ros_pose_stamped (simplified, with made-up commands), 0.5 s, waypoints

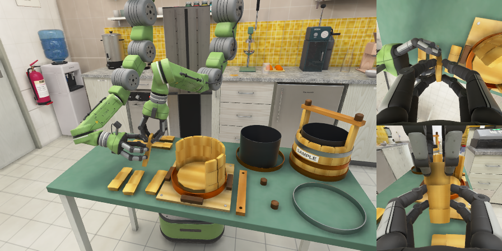R 469 -135 934, 0 97 -26, 100 0 0, 39, tips 18 -28 146, 18 27 146, -18 27 146, -18 -27 146. L 468 -111 988, 1 -27 -96, 1 96 -27, 7, tips 19 11 146, 18 -12 146, -18 -12 147, -18 11 147. Base. Camera 1169 96 1370, -90 -8 -43, -7 100 -4
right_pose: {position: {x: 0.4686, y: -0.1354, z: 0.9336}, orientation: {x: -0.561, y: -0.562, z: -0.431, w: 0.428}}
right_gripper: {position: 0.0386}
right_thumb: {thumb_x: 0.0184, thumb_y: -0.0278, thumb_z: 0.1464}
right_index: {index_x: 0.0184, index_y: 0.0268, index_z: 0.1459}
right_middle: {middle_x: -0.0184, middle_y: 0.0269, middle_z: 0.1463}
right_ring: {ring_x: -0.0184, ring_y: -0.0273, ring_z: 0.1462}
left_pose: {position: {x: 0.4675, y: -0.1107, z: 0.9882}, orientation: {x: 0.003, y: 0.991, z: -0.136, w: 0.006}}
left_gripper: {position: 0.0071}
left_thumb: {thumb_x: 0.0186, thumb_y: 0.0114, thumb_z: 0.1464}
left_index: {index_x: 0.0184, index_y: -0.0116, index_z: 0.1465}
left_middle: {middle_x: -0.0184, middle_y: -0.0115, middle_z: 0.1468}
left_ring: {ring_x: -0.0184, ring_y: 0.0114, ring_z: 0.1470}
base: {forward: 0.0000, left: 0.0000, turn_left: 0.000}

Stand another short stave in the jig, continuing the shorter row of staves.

right_pose: {position: {x: 0.4686, y: -0.1357, z: 0.9333}, orientation: {x: -0.561, y: -0.562, z: -0.430, w: 0.428}}
right_gripper: {position: 0.0478}
right_thumb: {thumb_x: 0.0184, thumb_y: -0.0319, thumb_z: 0.1465}
right_index: {index_x: 0.0184, index_y: 0.0308, index_z: 0.1463}
right_middle: {middle_x: -0.0184, middle_y: 0.0309, middle_z: 0.1467}
right_ring: {ring_x: -0.0184, ring_y: -0.0310, ring_z: 0.1466}
left_pose: {position: {x: 0.4678, y: -0.1107, z: 0.9885}, orientation: {x: 0.003, y: 0.991, z: -0.136, w: 0.006}}
left_gripper: {position: 0.0000}
left_thumb: {thumb_x: 0.0186, thumb_y: 0.0025, thumb_z: 0.1428}
left_index: {index_x: 0.0184, index_y: 0.0010, index_z: 0.1411}
left_middle: {middle_x: -0.0184, middle_y: 0.0033, middle_z: 0.1408}
left_ring: {ring_x: -0.0184, ring_y: -0.0039, ring_z: 0.1405}
